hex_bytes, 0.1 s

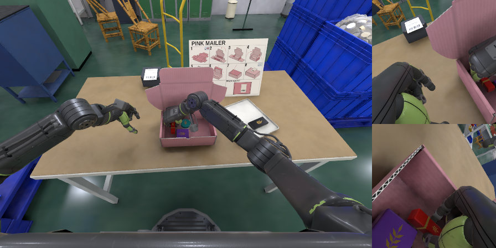R -64 571 435, -2 97 25, -100 -1 -5, 7, tips 15 31 124, 16 61 125, 7 45 63, -10 43 56, -22 42 51. L -199 458 358, 35 94 2, 6 0 -100, 37, tips 15 -11 124, 15 -83 125, 6 -44 75, -10 -40 66, -22 -39 59. Base. Head 0 52. Camera 1394, 0 79 61, 100 0 0

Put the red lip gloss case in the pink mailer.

800800800800800800F097FA7BF80D7F984180D8008008008008008008008008008008008008008008009C2800800800800800800800800800800800800800800800800800800800800
